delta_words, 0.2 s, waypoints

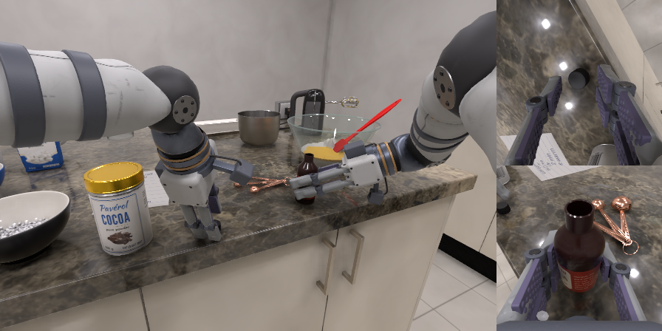R 117 228 480, -86 42 27, 30 0 96, 38. L -65 241 366, 9 91 41, -19 42 -89, 40. Camera 274, 0 37 93, 100 0 0

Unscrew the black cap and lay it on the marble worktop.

R right 1 down 4 tipaway 0 open 29 L left 1 up 15 near 7
